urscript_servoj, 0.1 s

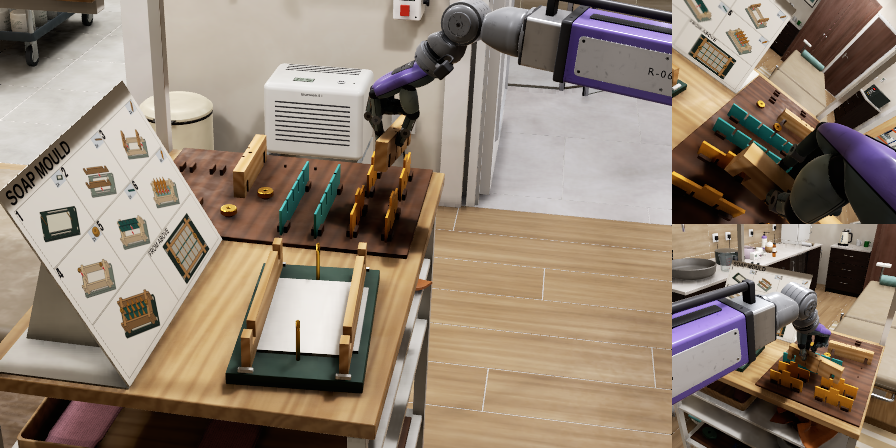R joints 34 93 39 7 -57 -12, 588 -322 147, 0 0 -100, 91 -41 0, 16, tips 15 34 123, 22 64 123, 3 65 124, -9 31 78, -18 32 70. Torso joints 699. Base. Camera 880 1364 851, -11 -89 -45, -99 11 1
servoj([0.5944, 1.6265, 0.039, 0.1303, -0.9903, -0.2119])
rq_move(212)
set_thumb([0.015, 0.034, 0.123])
set_index([0.022, 0.064, 0.123])
set_middle([0.003, 0.065, 0.124])
set_ring([-0.009, 0.031, 0.078])
set_little([-0.018, 0.032, 0.070])
set_torso([0.699])
set_base([0.000, 0.000, 0.0000])

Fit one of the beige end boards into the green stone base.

servoj([0.4327, 1.6461, 0.015, -0.1647, -1.0181, 0.2795])
rq_move(253)
set_thumb([0.016, 0.045, 0.120])
set_index([0.022, 0.057, 0.121])
set_middle([0.004, 0.060, 0.122])
set_base([0.000, 0.000, -0.0001])
